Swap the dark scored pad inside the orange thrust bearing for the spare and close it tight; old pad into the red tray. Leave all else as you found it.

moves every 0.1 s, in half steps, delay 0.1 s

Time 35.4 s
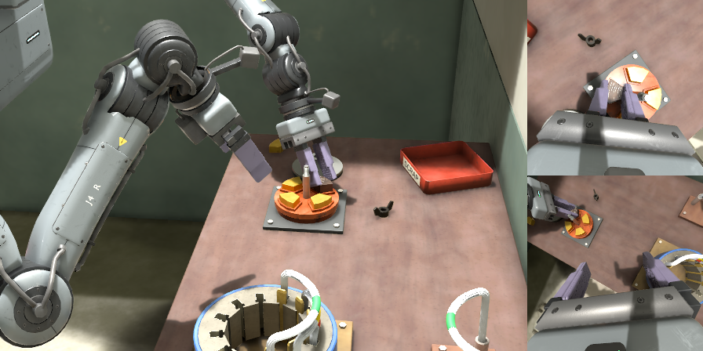C530 R489625481543587525549501413094e422636418 L523669541530586458419500441026e458564613

L534468513500484500500
L555488523500474500500
L575500532500464500500
L592504536500456500500
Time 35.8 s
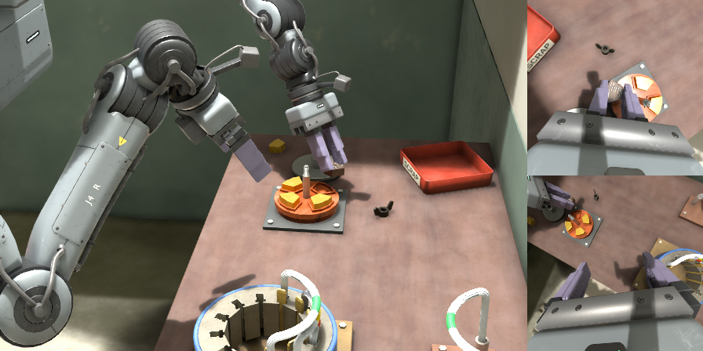C530 R489625481543587525548501413094e422636418 L532664545536586464430500429026e460564612

L598508541500450500500
L602508543502448499500
L602508546502448499500
L602508546502448499500
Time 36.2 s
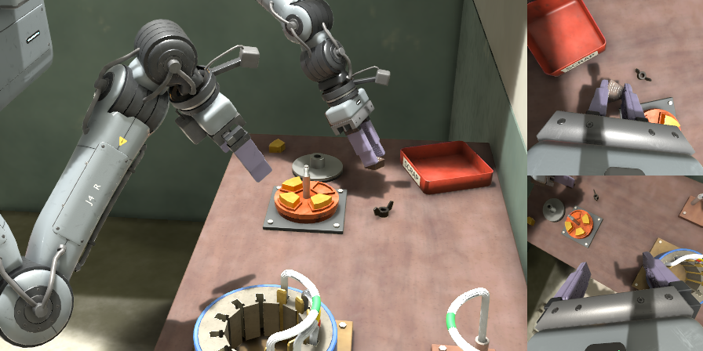C530 R489625481543587525548501413094e423636418 L554666554547586480461500408026e470567603

L598506544502450499500
L594506542502452499500
L580506538500458500500
L562504529500468500500
